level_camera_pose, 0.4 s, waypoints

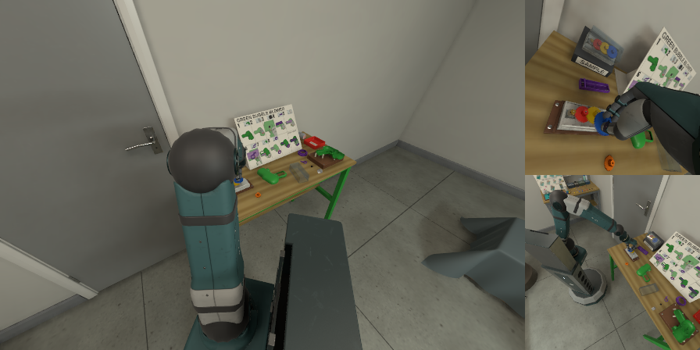R -115 545 631, 0 100 -1, -4 1 100, 4, tips 15 35 124, 23 54 125, 6 53 125. Base. Head -78 40. Camera 647, 0 64 76, 100 0 0
R471636408500600499496501600004t500500500i500500500m500500500 B500500500 E500500

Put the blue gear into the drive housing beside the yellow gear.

R473637416500600499498501600000t501504499i500497499m500498499 B500500501 E503500
